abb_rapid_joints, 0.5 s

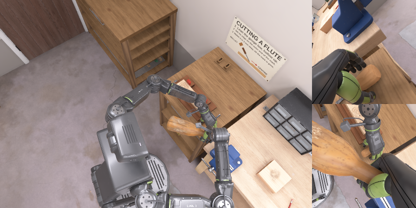R joints 88 27 -76 97 92 -87 29, 432 -35 1071, -40 -14 -90, 64 66 -39, 0, tips 15 47 121, 22 48 125, 5 43 122, -13 47 122, -27 47 109. L joints 68 31 -82 75 95 -50 -43, 548 74 874, 5 0 -100, -24 97 -1, 60, tips 15 -9 124, 21 -84 125, 5 -84 125, -13 -85 122, -27 -87 109. Torso joints 464. Base. Camera 95 -264 2278, 14 39 -91, 93 -38 -2
T_ROB_R: MoveAbsJ [88.4,27.3,-75.7,97.0,92.3,-86.8,29.2], vmax, fine, tool0;
T_ROB_R: g_MoveTo 0.0;
T_ROB_R: Set_thumb [14.6,47.0,120.7];
T_ROB_R: Set_index [21.7,47.7,124.5];
T_ROB_R: Set_middle [4.7,42.9,121.6];
T_ROB_R: Set_ring [-12.8,46.6,121.7];
T_ROB_R: Set_little [-27.3,47.2,108.6];
T_ROB_L: MoveAbsJ [68.1,31.0,-82.1,75.3,94.8,-49.5,-42.5], vmax, fine, tool0;
T_ROB_L: g_MoveTo 59.7;
T_ROB_L: Set_thumb [14.5,-9.2,124.3];
T_ROB_L: Set_index [20.7,-84.1,125.0];
T_ROB_L: Set_middle [4.6,-83.9,125.2];
T_ROB_L: Set_ring [-12.5,-85.2,122.0];
T_ROB_L: Set_little [-27.1,-87.3,109.4];
Set_torso [463.6];
Set_base [0.0,0.0,0.0];

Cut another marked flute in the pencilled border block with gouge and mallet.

T_ROB_R: MoveAbsJ [88.1,27.5,-75.2,96.6,93.1,-86.6,28.8], vmax, fine, tool0;
T_ROB_R: Set_thumb [22.7,81.9,98.6];
T_ROB_R: Set_index [16.7,14.0,100.7];
T_ROB_R: Set_middle [5.3,35.6,117.4];
T_ROB_R: Set_little [-26.7,46.6,108.1];
T_ROB_L: MoveAbsJ [67.7,30.8,-81.4,74.2,96.1,-50.3,-45.5], vmax, fine, tool0;
T_ROB_L: g_MoveTo 43.1;
T_ROB_L: Set_thumb [15.1,-19.2,123.8];
T_ROB_L: Set_index [20.7,-77.4,125.0];
T_ROB_L: Set_middle [4.0,-79.3,125.2];
T_ROB_L: Set_ring [-12.5,-79.2,122.0];
T_ROB_L: Set_little [-27.1,-81.3,109.4];
Set_base [0.1,0.1,0.0];
